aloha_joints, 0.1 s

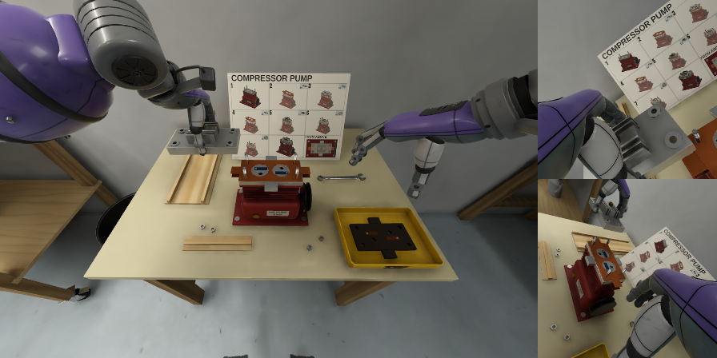R joints 111 81 -62 135 94 -68 15, 403 -204 246, 0 1 -100, 76 65 0, 91, tips 15 -6 125, 21 99 125, 4 99 125, -12 100 122. L joints 118 49 -74 119 61 -90 67, 527 141 236, 1 0 -100, -100 0 -1, 68, tips 15 -4 125, 20 -87 126, 4 -88 125, -13 -88 121. Torso joints 379. Base. Head 0 48. Camera 181 0 476, 67 0 -74, 0 -100 0
[2.057, 0.856, -1.283, 2.082, 1.063, -1.564, 1.162, 0.71, 0.015, -0.004, 0.125, 0.020, -0.087, 0.126, 0.004, -0.088, 0.125, -0.013, -0.088, 0.121, 1.940, 1.408, -1.084, 2.352, 1.632, -1.193, 0.266, 0.94, 0.015, -0.006, 0.125, 0.021, 0.099, 0.125, 0.004, 0.099, 0.125, -0.012, 0.100, 0.122, 0.379, 0.000, 0.000, 0.000, -0.001, 0.836]

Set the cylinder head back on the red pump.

[2.071, 0.703, -1.306, 2.092, 1.038, -1.643, 1.296, 0.55, 0.014, -0.035, 0.121, 0.021, -0.070, 0.124, 0.004, -0.077, 0.124, -0.012, -0.084, 0.121, 1.935, 1.412, -1.087, 2.354, 1.630, -1.187, 0.265, 0.94, 0.015, -0.007, 0.125, 0.021, 0.099, 0.125, 0.004, 0.099, 0.125, -0.012, 0.100, 0.121, 0.380, 0.000, 0.000, 0.000, -0.001, 0.836]
